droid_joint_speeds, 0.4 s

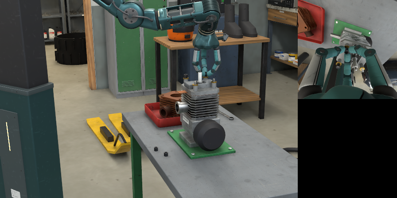R joints 59 45 54 41 -101 91, 407 -412 259, 0 0 -100, -80 -60 0, 10, tips 0 -16 150, 11 6 150, -10 6 150. Torso joints 828. Base. Camera -1030 -1164 664, 78 55 -30, 57 -82 -3

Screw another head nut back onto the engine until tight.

[-0.03, -0.31, 0.61, -0.18, 0.51, 1.11, 1.00, 0.000, 0.004, -0.001, -0.001, -0.001, 0.000, 0.000, 0.002, 0.004, 0.000, 0.000, 0.000, 0.000]
